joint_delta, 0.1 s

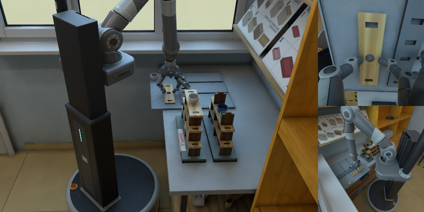R joints 11 43 -3 132 18 6 9, 415 -86 38, 0 0 -100, 74 -67 0, 36, tips 0 -31 174, 30 119 161, 0 28 176, -30 118 162. Torso joints 861. Base. Camera -738 -1117 1015, 59 57 -58, 70 -71 1

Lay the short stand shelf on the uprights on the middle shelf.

R499497499501499503500483t500504500i500496504m500493499r500496503 B500500500
